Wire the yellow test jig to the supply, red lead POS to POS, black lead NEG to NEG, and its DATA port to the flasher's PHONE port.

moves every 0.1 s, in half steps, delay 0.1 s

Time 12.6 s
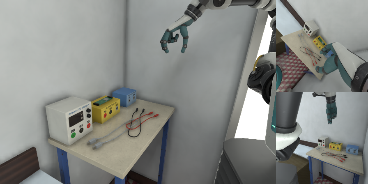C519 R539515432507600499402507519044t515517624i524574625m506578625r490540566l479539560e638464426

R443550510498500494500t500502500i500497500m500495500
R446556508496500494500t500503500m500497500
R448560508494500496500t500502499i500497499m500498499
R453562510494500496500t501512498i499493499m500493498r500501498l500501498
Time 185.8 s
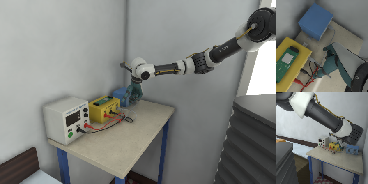C519 R491589466457585469535547581069t515489623i515602625m506544575r490540566l479539559e584529456

Rm500500499
hold
R502498498502500500500t500512502i499494502
R500500496508502497500t501516500i500489502
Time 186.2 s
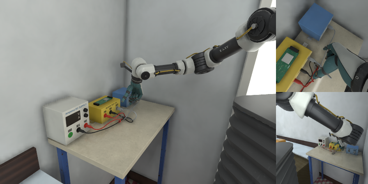C519 R491589466457585470535547581069t515490624i515605624m506544574r490540566l479539559e584529456

R496502494512502495500t501515498i500489501
R493502492514504493500t500510493i500488497
R495502492514504493500t500511487i500490492
R495504492516504493500t500510485i500486482
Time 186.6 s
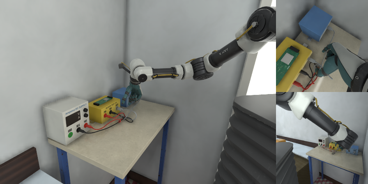C519 R490590465460589477538539584042t515509618i515588623m506544574r490540566l479539559e581537449

R495504492516502495500t501512488i501489485
R495504492516502495500t501512494i501490490
R495502492514504493500t501509498i501490498
R495504492514504493500t501504500i502489500
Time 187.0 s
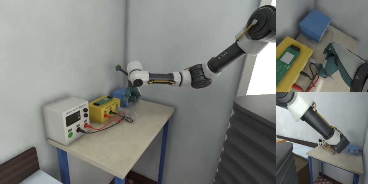C519 R489592465464592487541529587020t516523607i516573608m506544574r490540566l479539559e577544441

R493504492516504493500t501505500i501495500
R496504494516502495500t500501500
R495502492516502495500t500501499i501495498m500500499r500500499l500500499
R496502494516504493500t500501500i500498500m500500501r499500500l501500500
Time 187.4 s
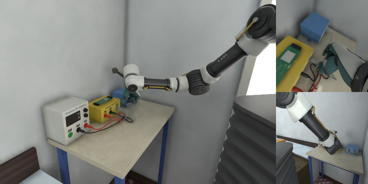C519 R488593464468595496543518588014t517526607i518567607m506544574r490540566l479539559e573549433

R495504492514504493500t500501499i500497499m500500501
R495504492514504493500t501509497i501492497m500500498r500501498l500500499
R495504492516502495500t500500499i500499500m500500499r501500500l500500501
R495504492516502495500t501505499i501496499m500500498r500500499l500500499
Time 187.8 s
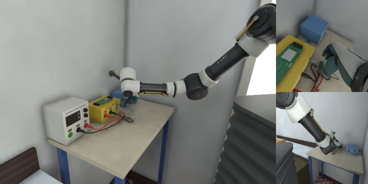C519 R487595463472596506546508588006t518531604i518560605m506543573r490540565l479539559e569552425

R495504492514502495500t500497502i499505502m500500502r500500501l500500501
R496502494510502495500
R496502494
R496504496
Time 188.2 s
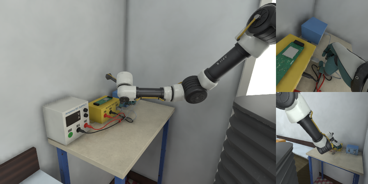C519 R486596463476596513547500588010t518529606i518565607m506543575r490540566l478539560e565553420

R498504496
R498502496502500500500
R498504496
R500508496
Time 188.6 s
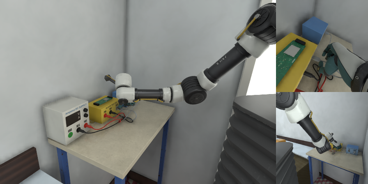C519 R485597462476596514547499588011t517529606i518565607m506543575r490540566l478539560e564553418

R500514498
R502516498
R502516498
R502510498
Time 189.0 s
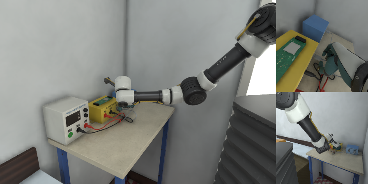C519 R485601462476596513547500588011t517529606i518565607m506543575r490540566l478539560e564553417

R502506500
R502500500
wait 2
Rt500505500i500495500
hold
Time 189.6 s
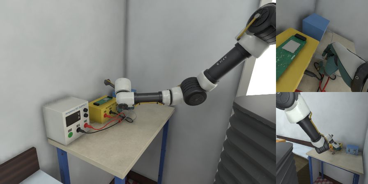C519 R485602462476596513547500588010t517529606i518565608m506543575r490540566l478539560e564553417

R500498500
Ri501495500
Rt500501500i501495500
R502496498t500501500i500500501
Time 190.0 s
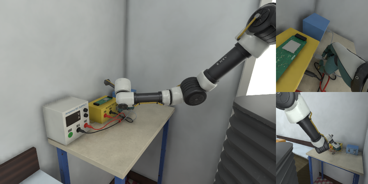C519 R484602462476596514547500588003t517533607i518560608m506543575r490540566l478539560e563553416

Rt501503498i501495498m500500499l501500499
Rt501511494i502489493m500500497r500500497l501500498
Rt502517490i503482489l501500497
Rt502518490i503482489m500500497r500500497
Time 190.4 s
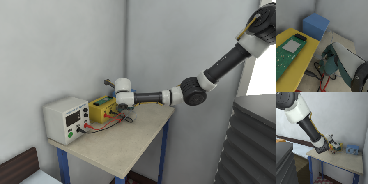C519 R484602462476596514547500588002t518534606i519559608m506543573r490540564l479539558e563553416

Rt502514493i503486492m500500497r500500497l501500497
Rt501515492i502485491m500500497r500500497
Rt502513492i503486491m500500497l500500498
Rt501509495i502491494m500500497r500500497l500500498
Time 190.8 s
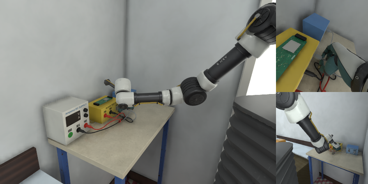C519 R484602462476596514547500588002t518534607i519558609m506544569r490540561l479540555e564553416

Ri502490494m500500497l500500498
Rt500508496i501491495m500500497r500501497l500501498
Rt501508496m500500497l500501498
Rt501510495i502489494
Rt501508496i502491495m500501498r499501499l500501499
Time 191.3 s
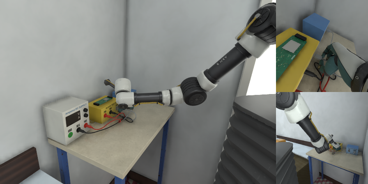C519 R484602462476596514547500588002t518534606i518558608m506544564r490541557l479541552e563553416

Rl500501499
Rt501510495i502489494m500501499r500501499
Rt501509496i502491495m500501499r500501499
Rt501510495i502489494
Rt501513493i501487492r500501499
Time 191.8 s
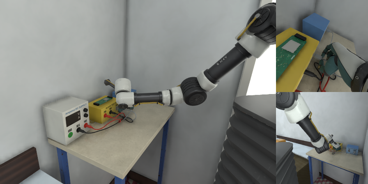C519 R485602462476596514547500588003t518534607i520558609m506545563r490542556l478542551e564553417

R494496500t501515491i501485490
R486494503t501517490i501483489
R478492506t502518489i502482487
R475492508
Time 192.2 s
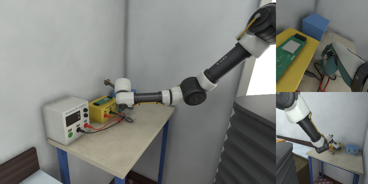C519 R484602463476596513548500588003t516534606i519558609m506545562r490543556l478542551e562553416

R479494508t506518489i504482488
hold
hold
hold
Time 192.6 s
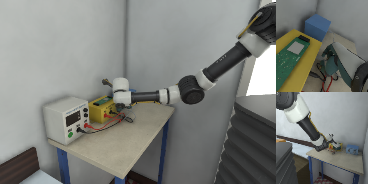C519 R482602463476596514547499588003t513534606i518559609m506545562r490543556l478542551e560552415

R488494505
R488492507
R486492507
R486492507
